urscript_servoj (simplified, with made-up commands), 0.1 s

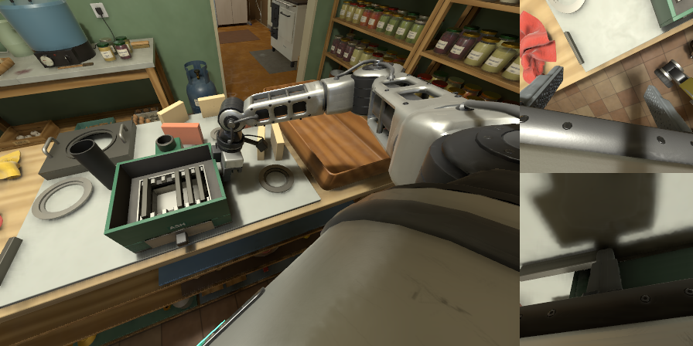R joints 73 52 -91 103 -100 67 -18, 443 -191 32, 7 19 -98, -94 35 0, 0. L joints -18 139 28 119 121 -60 166, 406 238 289, 26 0 -97, -84 -50 -23, 110. Torso joints 405. Base. Head -38 50. Camera 100 -48 473, 50 -40 -76, -62 -78 0
right: servoj([1.2769, 0.9008, -1.5947, 1.7922, -1.7450, 1.1648, -0.3186])
right: rq_move(255)
left: servoj([-0.3093, 2.4229, 0.4891, 2.0811, 2.1105, -1.0508, 2.9053])
left: rq_move(0)
set_torso([0.405])
set_base([0.000, 0.000, 0.0000])
set_head([-0.6716, 0.8710])

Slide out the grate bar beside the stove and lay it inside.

right: servoj([1.2937, 0.9079, -1.6014, 1.8012, -1.7357, 1.1688, -0.3162])
